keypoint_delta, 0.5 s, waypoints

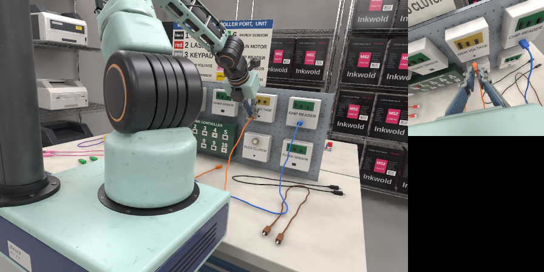R 179 135 910, 40 66 64, 84 0 -54, 11. Base. Camera 369, 2 24 97, 100 -7 0

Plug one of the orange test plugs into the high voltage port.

R501500499504501496495501502 B500500500
